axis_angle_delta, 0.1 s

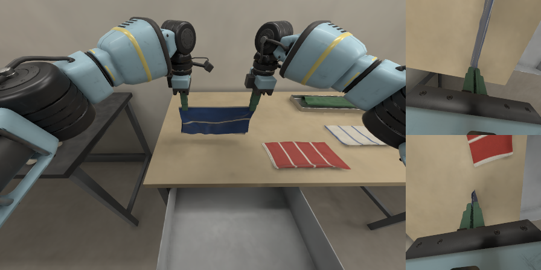R 641 -183 1025, 1 1 -100, -100 -1 -1, 3. L 641 65 1026, 1 1 -100, -100 1 -1, 2. Base. Head 0 43. Camera 206 0 1289, 73 0 -68, 0 -100 0

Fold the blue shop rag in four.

right position: 0.0 -0.1 -0.1; rotation: -0.90 -0.01 -0.44 0.2; gripper: 0.5
left position: 0.0 0.1 -0.1; rotation: 0.72 0.11 0.68 0.2; gripper: 0.0
head: 0.0 0.1
